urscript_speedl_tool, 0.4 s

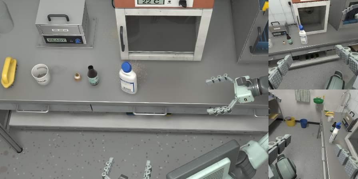R 226 1210 610, -90 43 2, 7 10 99, 116. L -56 1210 371, 19 41 89, 98 -15 -14, 116. Camera 1565, -3 88 47, 100 4 0

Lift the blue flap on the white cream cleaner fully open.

speedl(in_tool([0.003, 0.026, 0.034, -0.05, -0.02, 0.01]), a=5) # right
rq_move(88) # right
speedl(in_tool([-0.011, -0.023, 0.060, -0.04, 0.02, 0.03]), a=5) # left
rq_move(26) # left
